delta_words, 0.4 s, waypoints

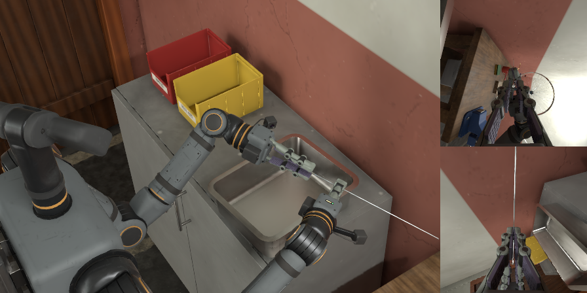R 177 1117 1043, 40 25 88, -34 93 -11, 0. L 105 1095 1085, 85 26 -46, 28 -96 -3, 13. Camera 1382, -5 68 73, 100 8 0

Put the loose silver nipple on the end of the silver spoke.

R right 0 tipaway 0 L right 0 tipnear 48 ccw 15 tipleft 26
